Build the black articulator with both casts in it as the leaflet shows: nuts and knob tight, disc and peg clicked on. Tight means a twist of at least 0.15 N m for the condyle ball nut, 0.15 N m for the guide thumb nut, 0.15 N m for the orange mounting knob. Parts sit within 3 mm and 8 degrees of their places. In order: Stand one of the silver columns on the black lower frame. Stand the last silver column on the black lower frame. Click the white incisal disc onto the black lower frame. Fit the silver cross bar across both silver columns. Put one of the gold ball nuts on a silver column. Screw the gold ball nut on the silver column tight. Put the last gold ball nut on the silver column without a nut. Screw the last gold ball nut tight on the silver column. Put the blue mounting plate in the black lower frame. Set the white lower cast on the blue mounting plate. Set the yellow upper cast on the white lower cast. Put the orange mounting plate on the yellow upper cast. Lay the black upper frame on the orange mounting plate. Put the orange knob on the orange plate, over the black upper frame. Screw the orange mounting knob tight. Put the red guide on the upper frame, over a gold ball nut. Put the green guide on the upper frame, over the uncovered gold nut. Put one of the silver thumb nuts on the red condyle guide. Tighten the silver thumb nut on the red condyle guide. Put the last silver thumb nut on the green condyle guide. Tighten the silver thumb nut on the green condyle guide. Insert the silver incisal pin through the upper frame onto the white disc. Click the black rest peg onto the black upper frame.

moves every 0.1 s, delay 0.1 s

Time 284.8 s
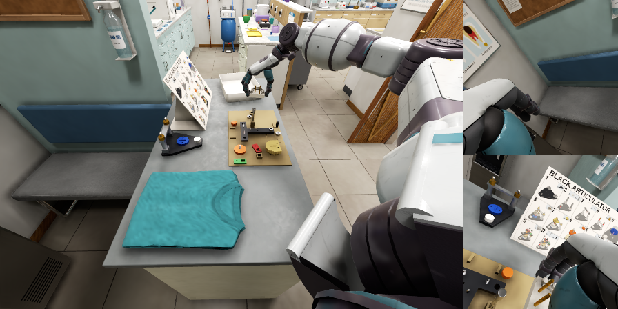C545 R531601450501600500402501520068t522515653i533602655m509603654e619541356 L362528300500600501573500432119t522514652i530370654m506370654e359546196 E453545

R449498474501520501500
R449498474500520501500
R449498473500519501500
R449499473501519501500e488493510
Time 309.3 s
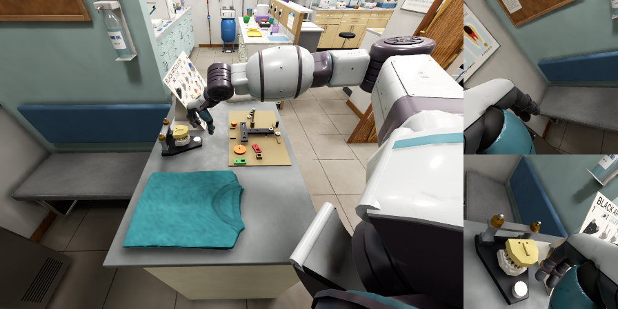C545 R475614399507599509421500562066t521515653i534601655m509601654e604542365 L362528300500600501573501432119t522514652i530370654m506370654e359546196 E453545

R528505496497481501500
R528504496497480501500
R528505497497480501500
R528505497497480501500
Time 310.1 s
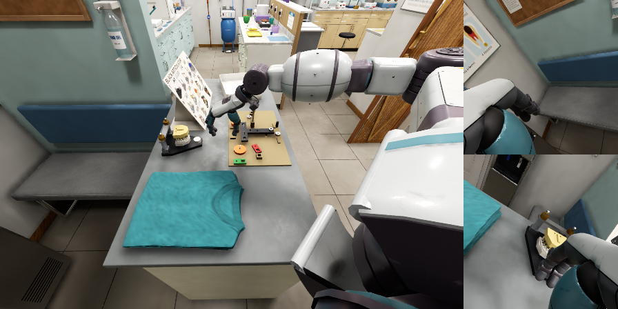C545 R497618395500600505401500511066t521515653i534601655m509601654e626544351 L362528300500600501573501432119t522514652i530370654m506370654e359546196 E453545

R526510497497480499500
R525512497497480499500
R523515497497481499500
R521519497497483499500
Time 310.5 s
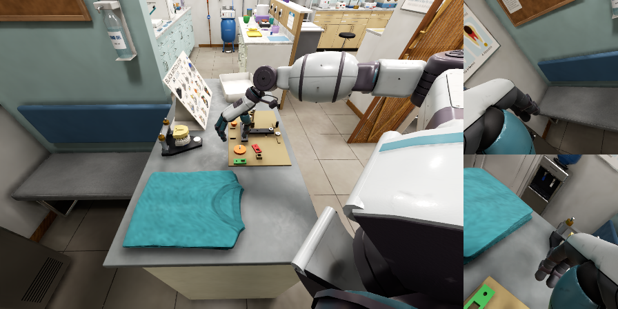C545 R507622394499600502402500483066t521515653i534601655m509601654e629544348 L362528300500600501573501432119t522514652i530370654m506370654e359546196 E453545

R515522498498489499500
R508523499498495499500
R503516500
R501508499
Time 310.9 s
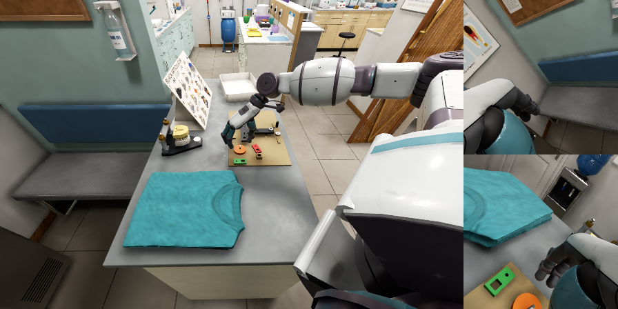C545 R512630393500600500405500470066t521515653i534601655m509601654e629545349 L362528300500600501573501432119t522514652i530370654m506370654e359546196 E453545

hold
hold
hold
R500510501
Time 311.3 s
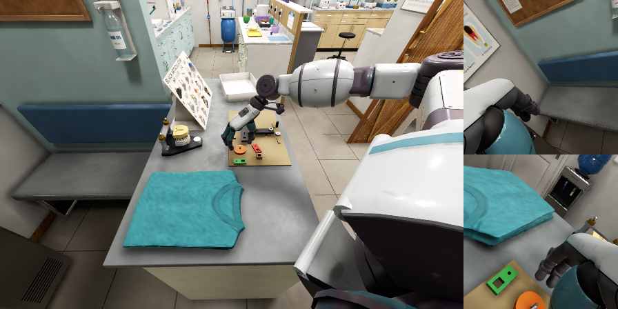C545 R513631393500600499405500470066t521515653i534601655m509601654e628545349 L362528300500600501573501432119t522514652i530370654m506370654e359546196 E453545

R500519501
R500521501
R500515501501500500500
R500508500
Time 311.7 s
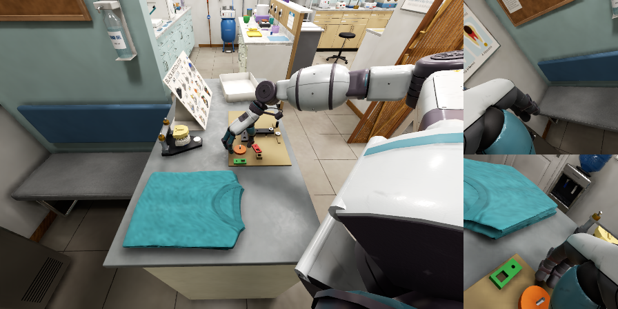C546 R513637393500600499405500470066t521515653i534601655m509601654e627545350 L362528300500600501573501432119t522514652i530370654m506370654e359546196 E453545

hold
hold
Ri499500500
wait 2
R500500500
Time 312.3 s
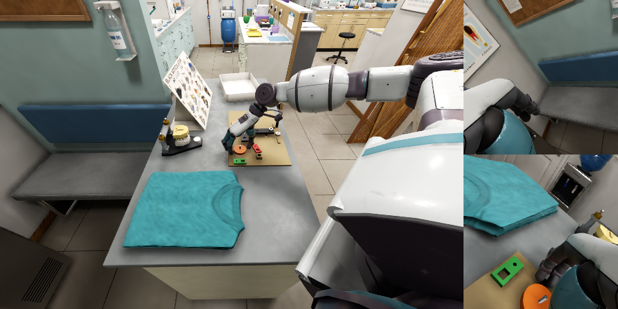C545 R513638393500600500405500470066t521515653i533601655m509601654e626545350 L362528300500600501573501432119t522514652i530370654m506370654e359546196 E453545

Rt500504500i500497500m500497500
Rt500505500i500495500m500495500
Rt500505500
Rt500504500i500495500m500495500
R500500500t500504500i500495500m500495500
Ri500495500m500495500
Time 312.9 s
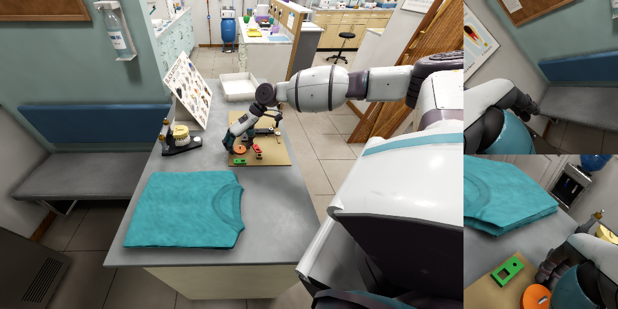C545 R512638393500600500405500470056t521520653i533597655m509596654e627545350 L362528300500600501573501432119t522514652i530370654m506370654e359546196 E453545

Rt500499500i500495500m500499500
Rt500499500i500499500
Rt500504500i500499500m500499500
Rt501509499i500498499m500497499
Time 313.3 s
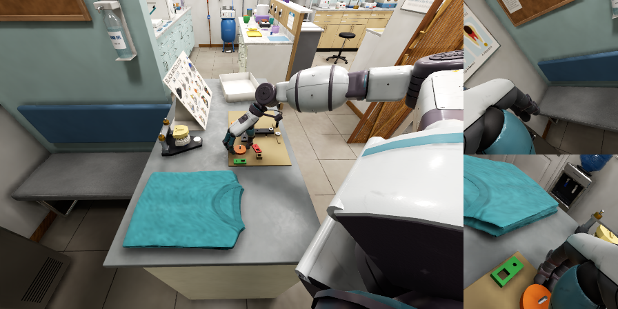C545 R512638393500600500405500470051t521521653i534593655m509593654e627545350 L362528300500600501573501432119t522514652i530370654m506370654e359546196 E453545

hold
Ri500496499m500496499
Rt500507499
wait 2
R499490500
R495480501
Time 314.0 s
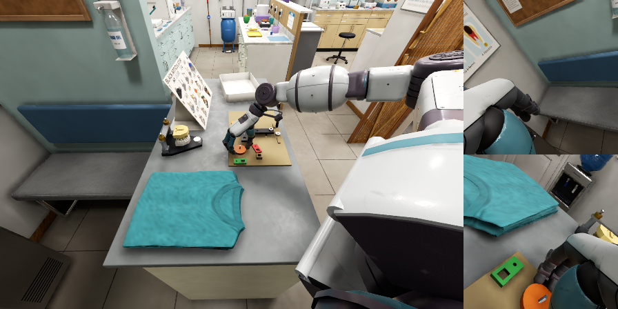C545 R512638393500600500405500470050t521522653i534592654m509592654e626545350 L362528300500600501573501432119t522514652i530370654m506370654e359546196 E453545

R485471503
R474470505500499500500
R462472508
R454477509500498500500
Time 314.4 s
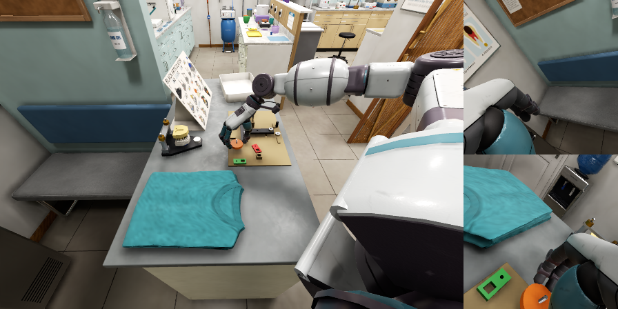C545 R507629394500600500405500470050t521522653i534592654m509592654e624545352 L362528300500600501573501432119t522514652i530370654m506370654e359546197 E453545

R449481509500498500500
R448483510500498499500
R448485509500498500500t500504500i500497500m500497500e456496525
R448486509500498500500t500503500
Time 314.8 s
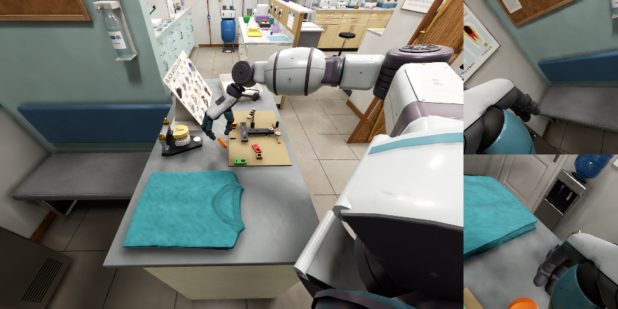C546 R488620398501600500406501467040t522529652i534589654m509589653e610545362 L362528300500600501573500432119t522514652i530370654m506370654e359546196 E453545

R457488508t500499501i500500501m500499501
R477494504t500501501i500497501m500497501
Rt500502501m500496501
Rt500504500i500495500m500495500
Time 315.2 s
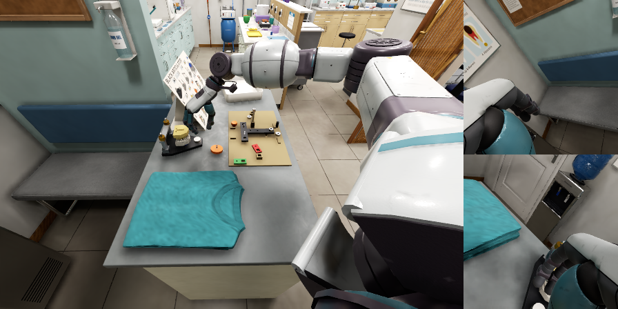C545 R471616400501600499406501465037t522530653i534587655m509587654e596544369 L362528300500600501573500432119t522514652i530370654m506370654e359546196 E453545

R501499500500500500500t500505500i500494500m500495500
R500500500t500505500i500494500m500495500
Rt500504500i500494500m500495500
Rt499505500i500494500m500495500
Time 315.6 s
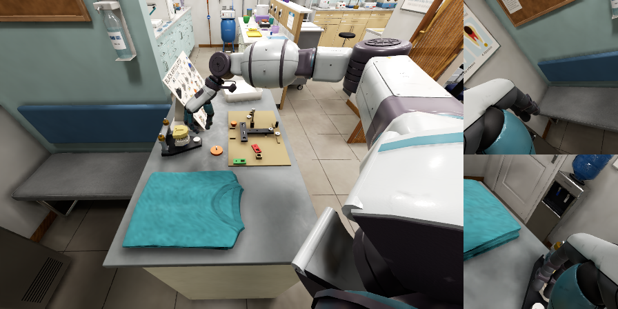C545 R471616401501600500406501465025t522535653i534580655m509580655e595544369 L362528300500600501573501432119t522514652i530370654m506370654e359546196 E453545

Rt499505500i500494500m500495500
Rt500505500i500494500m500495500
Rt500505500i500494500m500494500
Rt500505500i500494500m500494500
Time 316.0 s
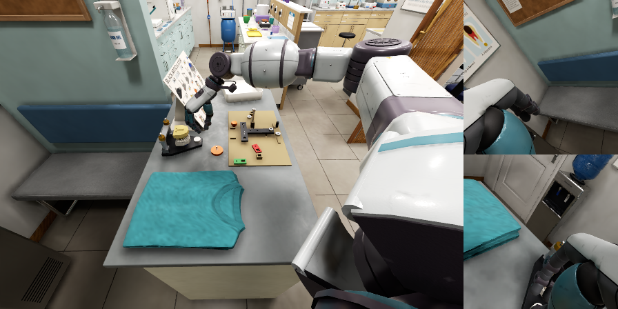C545 R471616401501600500406501465012t521541654i534573655m509574655e595544369 L362528300500600501573501432119t522514652i530370654m506370654e359546196 E453545

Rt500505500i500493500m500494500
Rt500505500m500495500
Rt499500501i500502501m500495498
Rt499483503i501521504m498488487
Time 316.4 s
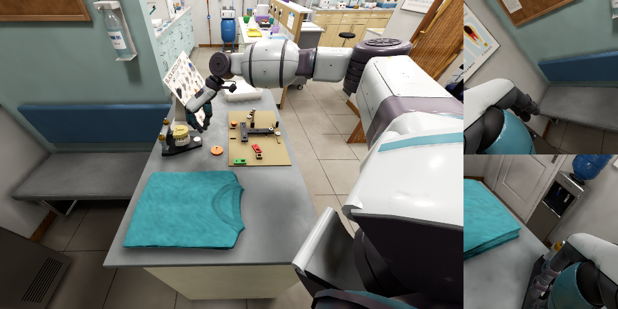C545 R471616401501600500406501465000t522547654i534565655m509567655e595544369 L362528300500600501573501432119t522514652i530370654m506370654e359546196 E453545

Rt500465503i497541503m498483465
Rt502456500i489554497m499490450
Rt502463497i489540494m501501457
Rt500473496i492523494m501504478
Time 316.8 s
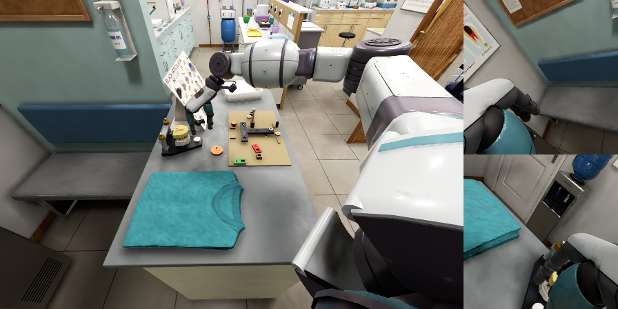C545 R471616401501600500406501465042t521515657i531606659m507548617e595544369 L362528300500600501573501432119t522514652i530370654m506370654e359546196 E453545

Rt499483496i496508497m501502494
Rm501502497
hold
R501501499t500506501i500498500m500501498
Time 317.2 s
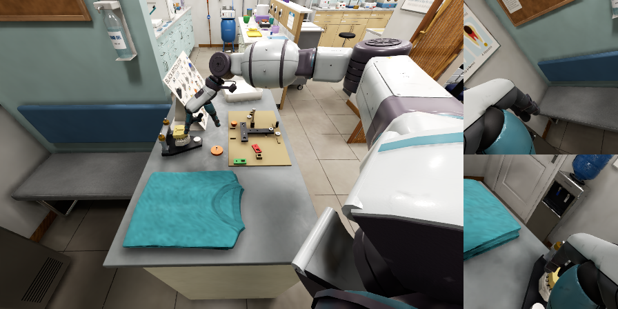C545 R471616401501600500406501465083t521487652i522628653m509553595e595544369 L362528300500600501573501432119t522514652i530370654m506370654e359546196 E453545

R508508496500499500500t500510501i500494501
R517516493t500512501i500492501
R525525490500498501500t500511500i500494499
R528528489500498501500t500510500i500495498
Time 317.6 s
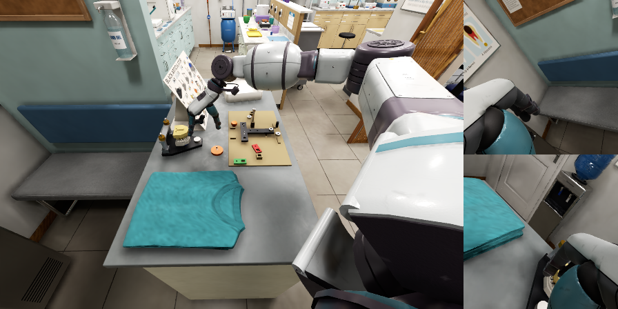C545 R474619399502600500407501464069t522496653i522617656m509554593e598545368 L362528300500600501573500432119t522514652i530370654m506370654e359546196 E453545

R526530489500498501500t500510500i500496498
R520527492501498501500t500509499i500495499
R512524494t500510494i499493500
R506519497t502511487i500490496
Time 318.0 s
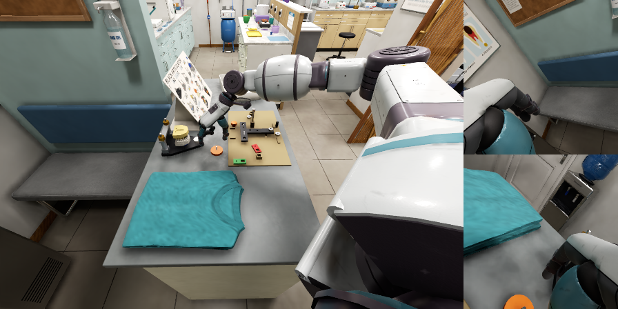C545 R484630395500600500408500462054t522509653i522611654m509554593e606547364 L362528300500600501573501432119t522514652i530370654m506370654e359547196 E453545

R502511499t502510483i501490490
R501505500i502490485
Rt501506493i503491486
Rt500508497i502491491
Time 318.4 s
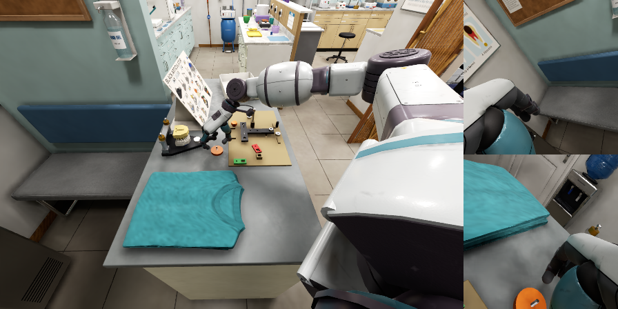C546 R486636394500600501408500461033t524522636i523597644m509554593e607548363 L362528300500600501573501432119t522514652i530370654m506370654e359546196 E453545

Rt500510498i501491496
Ri501491499
Rt500504500i501490500
Rt500504500i500495500
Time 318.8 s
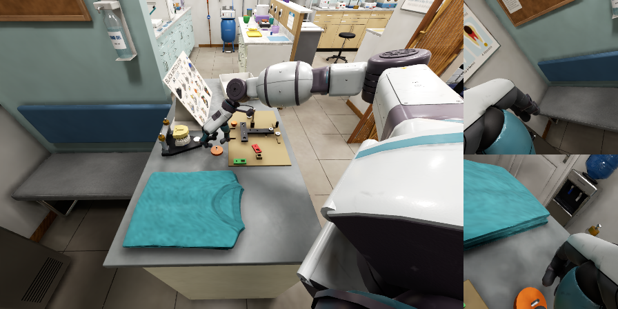C545 R486636394500600501408500461017t524532633i525585635m509554593e607548363 L362528300500600501573501432119t522514652i530370654m506370654e359546196 E453545

Rt500507500i500495500
Rt500497499i500498499m500500499
Rt500496500i500499500m500500501
Rt500499500i500499500m500500501
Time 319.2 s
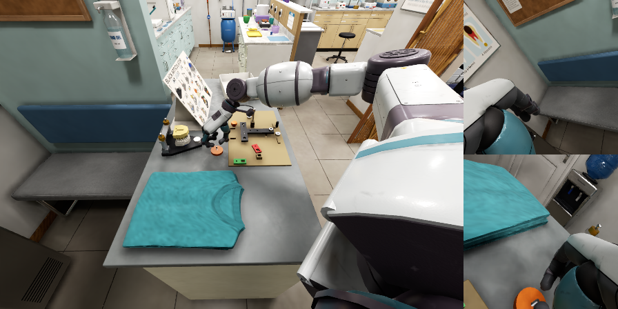C545 R486636394500600501408500461009t524537633i526578635m509554593e607548363 L362528300500600501573501432119t522514652i530370654m506370654e359546196 E453545

Rt500503501
Rt500504500
R500503500t501500500
R499513500t500501499i500497499m500500498
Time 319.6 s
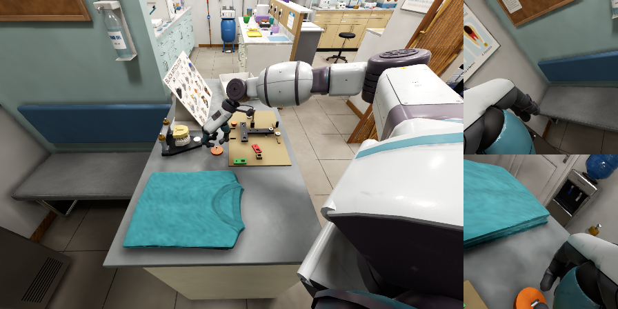C545 R486636394500600501408500461009t524536633i526577635m509554593e607548363 L362528300500600501573501432119t522514652i530370654m506370654e359546196 E453545

R499520501t500501500i500499500m500500499
R499520501499500500500t500501500e492503504
R499513501t500503499i500498499m500500499e494501503
R500506500500500500500t500502500i500501500m500500501e498500501
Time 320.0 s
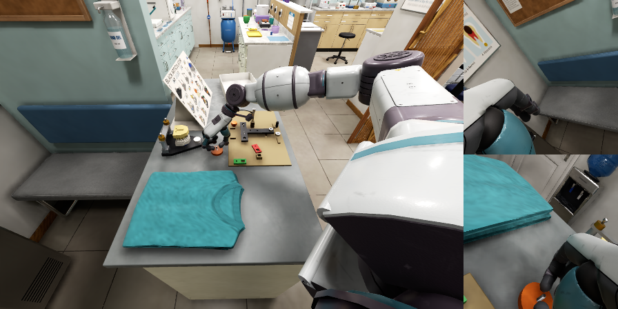C545 R486642394500600500408500461007t524537633i526576635m509554592e605550364 L362528300500600501573501432119t522514652i530370654m506370654e359546196 E453545

R501502499e500499500
hold
hold
Ri500502501
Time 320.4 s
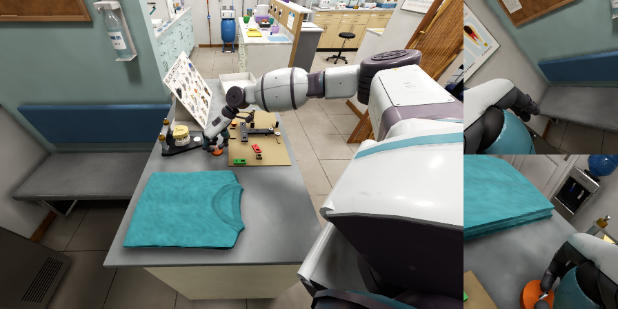C545 R486643395500600500408500461006t524539633i527576635m509554593e604549365 L362528300500600501573501432119t522514652i530370654m506370654e359547196 E453545

hold
Rt500502500i500499501
Rt500505500i500496501 L500500500
hold
Rt500504500i500496501
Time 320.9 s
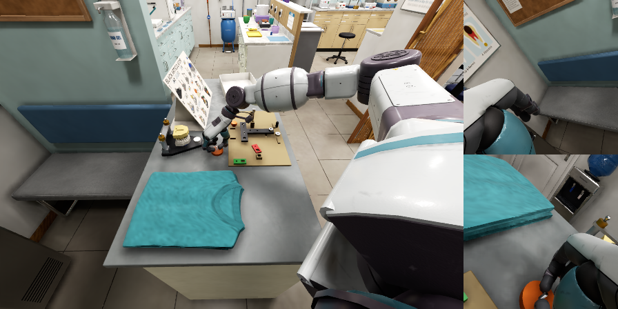C545 R486643394500600500408500461001t524542633i527574635m509554593e604549365 L362528300500600501573501432119t522514652i530370654m506370654e359547196 E453545

Rt500498500i500496501
Ri500496501
Ri501496501
Rt500501500i500499500
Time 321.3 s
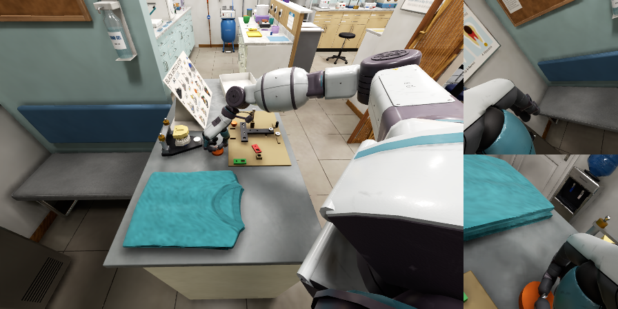C545 R486643394500600500408500461000t524542633i527568635m509554593e604549365 L362528300500600501573501432119t522514652i530370654m506370654e359547196 E453545

Rt500506498i500497498m500500498
Rt501510496i501494496m500499496
Rt501511496i501493496
Rm500500496
